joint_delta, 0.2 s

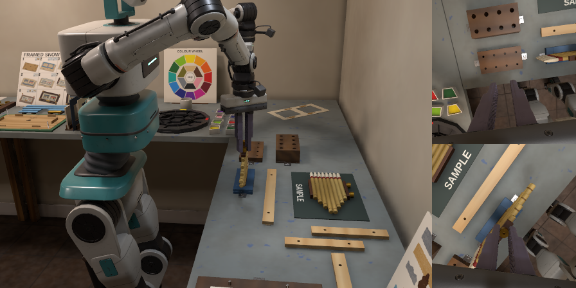R joints 118 3 -126 97 -61 56 140, 409 4 137, 0 0 -100, -90 -43 0, 16. L joints 94 59 -77 113 -82 104 -127, 408 269 250, 0 0 -100, -4 -100 0, 24. Torso joints 394. Base. Camera 447 -1201 628, -9 92 -37, 100 9 -3

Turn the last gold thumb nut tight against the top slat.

R529478465500545467727484 L499500500500499499500500 B500500500
